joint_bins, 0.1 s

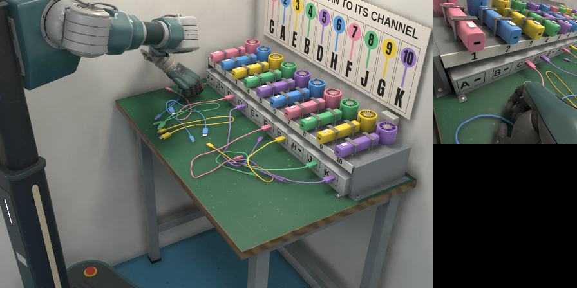R joints 72 0 -113 61 -132 81 -18, 621 41 11, 35 16 -92, 26 -96 -7, 11, tips 17 28 107, 18 65 108, 7 43 74, -10 40 66, -22 39 59. Torso joints 758. Base. Camera -606 -1108 892, 64 54 -55, 64 -76 0

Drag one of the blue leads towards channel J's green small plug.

126 126 127 123 128 126 127 31 128 128 128 128 128 128 128 128 128 128 128 128 128 128 128 128 128 128 128
